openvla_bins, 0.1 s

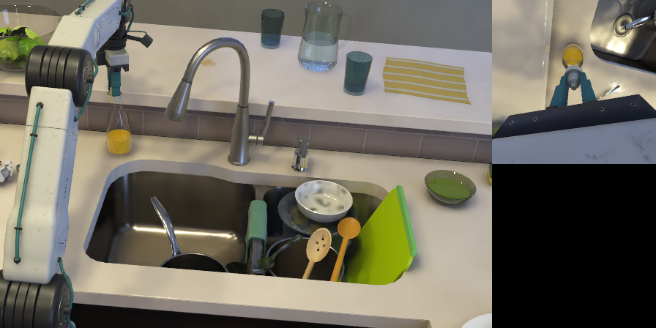R -339 -193 1894, -8 83 55, 41 53 -74, 22. Camera 1098, 7 -83 -55

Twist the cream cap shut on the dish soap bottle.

128 128 129 129 128 127 0
